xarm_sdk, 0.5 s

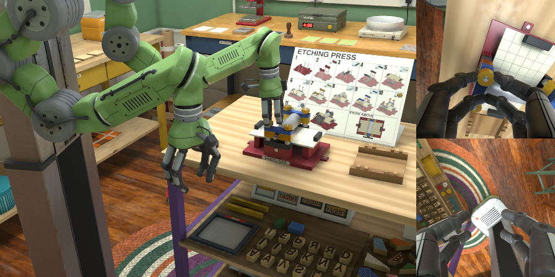R 342 -191 197, 0 0 -100, -65 -76 0, 48, tips 18 -32 146, 18 32 147, -18 32 146, -18 -32 147. L 476 293 133, 12 -1 -99, 2 100 -1, 17, tips 19 17 146, 18 -17 146, -18 -5 141, -18 5 141. Base. Camera 593 -1029 715, -22 87 -43, 97 23 -4
right.set_servo_cartesian([341.5, -191.3, 196.6, 180.0, -0.1, -40.7])
right.set_gripper_position(321)
right.move_thumb(18.3, -31.7, 146.4)
right.move_index(18.4, 31.9, 146.6)
right.move_middle(-18.4, 31.8, 146.5)
right.move_ring(-18.4, -32.0, 146.7)
left.set_servo_cartesian([475.7, 293.3, 132.7, -179.7, 7.1, 178.6])
left.set_gripper_position(118)
left.move_thumb(19.0, 16.7, 145.6)
left.move_index(18.4, -16.8, 145.6)
left.move_middle(-18.4, -5.0, 141.2)
left.move_ring(-18.4, 4.9, 141.4)
base.move(0.0, 0.0, 0.0)

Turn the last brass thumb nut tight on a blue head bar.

right.set_servo_cartesian([341.8, -191.8, 196.4, 180.0, -0.1, -40.7])
right.set_gripper_position(324)
right.move_thumb(18.3, -32.2, 146.3)
right.move_index(18.4, 32.0, 146.5)
right.move_middle(-18.4, 31.9, 146.4)
right.move_ring(-18.4, -31.9, 146.6)
left.set_servo_cartesian([466.8, 277.7, 133.4, -180.1, 7.0, 116.0])
left.set_gripper_position(19)
left.move_thumb(18.5, -10.4, 132.0)
left.move_index(18.4, 20.5, 124.5)
left.move_middle(-18.4, 17.4, 127.8)
left.move_ring(-18.4, -17.7, 127.9)
